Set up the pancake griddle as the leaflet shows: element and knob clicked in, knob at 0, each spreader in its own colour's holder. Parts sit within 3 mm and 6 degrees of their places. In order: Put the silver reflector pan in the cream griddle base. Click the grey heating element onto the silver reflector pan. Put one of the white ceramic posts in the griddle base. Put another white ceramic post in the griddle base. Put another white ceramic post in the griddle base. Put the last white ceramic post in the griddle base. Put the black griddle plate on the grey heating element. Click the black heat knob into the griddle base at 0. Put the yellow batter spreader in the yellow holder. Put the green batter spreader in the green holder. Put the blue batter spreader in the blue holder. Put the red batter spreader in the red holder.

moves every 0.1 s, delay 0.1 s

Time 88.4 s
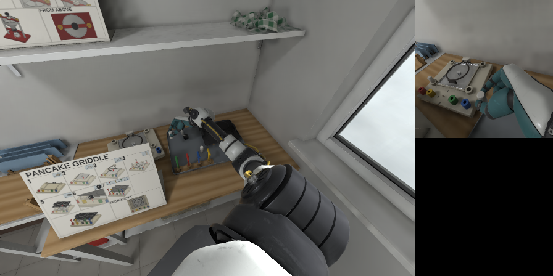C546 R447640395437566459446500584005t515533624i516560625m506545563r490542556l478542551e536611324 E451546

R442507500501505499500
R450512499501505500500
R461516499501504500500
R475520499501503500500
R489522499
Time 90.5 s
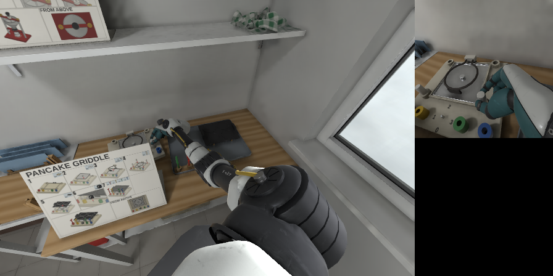C546 R420656395436568465452501588005t515533624i516560625m506545563r490542556l478542551e502611321 E451546

R500503498
R500503499
R500503499
R501502498
hold
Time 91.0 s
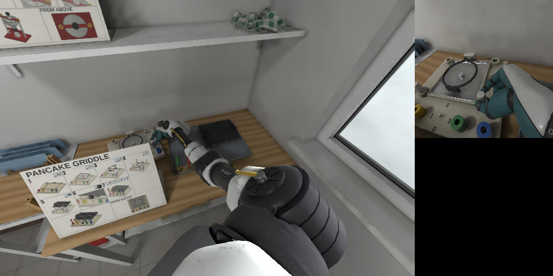C546 R420659395436568465452501588005t516533624i516560625m506545563r490542556l478542551e501610321 E451546

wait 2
Rt501506498i501494498
Rt499500500i500499500
Rt500498500i500502500
Rt500496500i500504500
Rt500490500i500510500m500500502r500499502l500499501
Ri500510500m500498506r500497503l501497503
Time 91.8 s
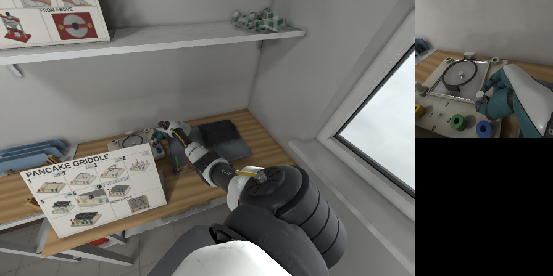C546 R420660395436568465452501588010t516530624i516564625m506545563r490542556l478542551e501610321 E451546

Rt500494500i500506500m500500506r500498506l501498505
Rm500500506
R503494500m500500506r500500503l500500502
R509488503r500500502l500501503
R517481507r500500502l500500504
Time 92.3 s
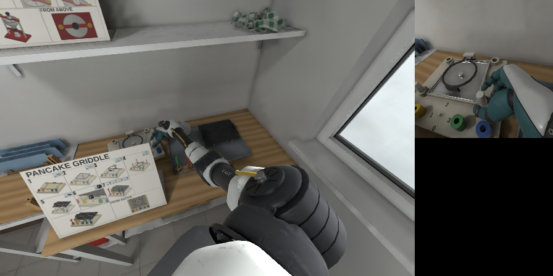C546 R421659395436568465452501588021t515522624i516572625m506544572r490540562l478539556e502610321 E451546

R525476509r500500502l500500502
R534477509501498500500r500500502l500500501
R545480508501496500500i499500500r500500502
R555484506501495500500
R560488504501495499500
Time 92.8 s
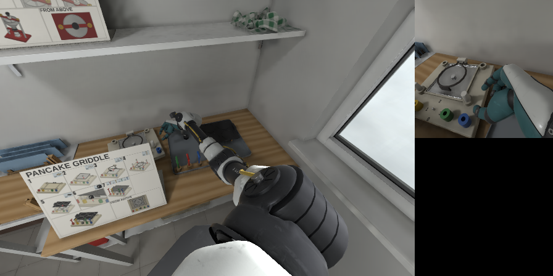C546 R438649400437569464450500587021t515522624i515572625m507544574r490540565l478539559e515611324 E451546

R563491503501495499500
R562492501501494499500
R562494500501495499500
R563496498501495498500
R562498497501496498500
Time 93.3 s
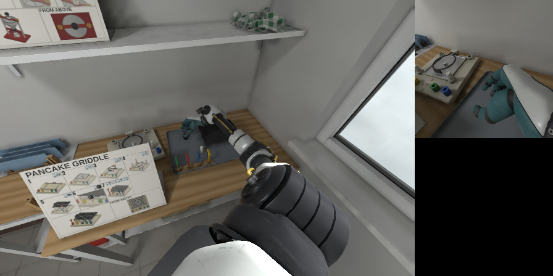C546 R469646402442571460443499582021t515522624i515572625m507544574r490540566l478539559e542606328 E451546

R560500496501497498500
R556504493501497498500
R549509491501498497500
R533514488
R511518486500499499500
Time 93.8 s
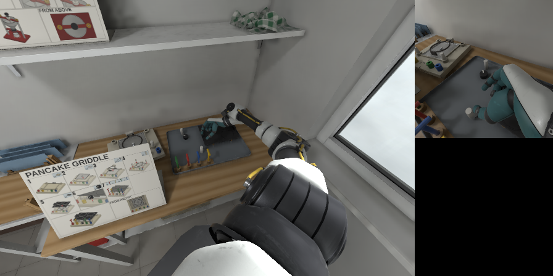C546 R497649399447574459439500579021t515522624i515572625m507544574r490540566l478539559e563592328 E451546

R498516488
R495508493
hold
hold
hold
R495505496
